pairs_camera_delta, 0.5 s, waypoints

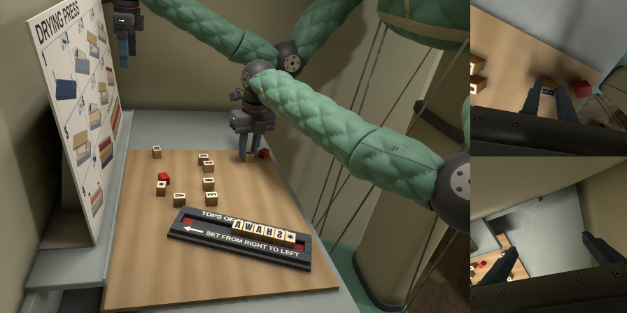R -305 -285 946, -11 85 51, -9 -52 85, 110. L 35 -12 905, -11 85 51, 91 -12 40, 25. Camera 487, 11 -85 -51

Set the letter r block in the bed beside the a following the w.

R: position x=+0 y=+0 z=+0 rotation rx=-0.1 ry=+0.0 rz=+0.0 | L: position x=+2 y=-17 z=-10 rotation rx=+0.0 ry=-0.6 rz=-0.2 grip=-24
